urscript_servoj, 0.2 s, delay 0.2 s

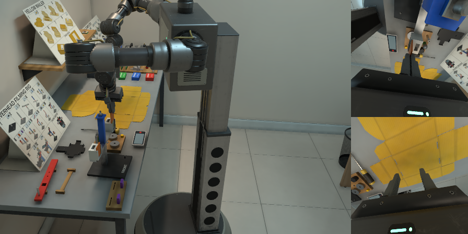R joints 98 69 -125 129 -66 -15 -13, 339 -420 188, 0 0 -100, -36 -93 0, 53. L joints 95 12 -110 123 -56 -7 -89, 365 29 234, -7 -25 -97, 96 -28 0, 2. Torso joints 862. Base. Camera 338 1418 1002, -16 -85 -50, -99 16 4
servoj([1.7049, 1.2028, -2.1835, 2.2458, -1.1447, -0.2583, -0.2344]) # right
rq_move(133) # right
servoj([1.6505, 0.2160, -1.9201, 2.1539, -0.9836, -0.1236, -1.5525]) # left
rq_move(251) # left
set_torso([0.862])
set_base([0.000, 0.000, 0.0000])

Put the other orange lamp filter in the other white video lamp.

servoj([1.6398, 0.2145, -1.9265, 2.1485, -0.9822, -0.1340, -1.5594]) # left
rq_move(255) # left
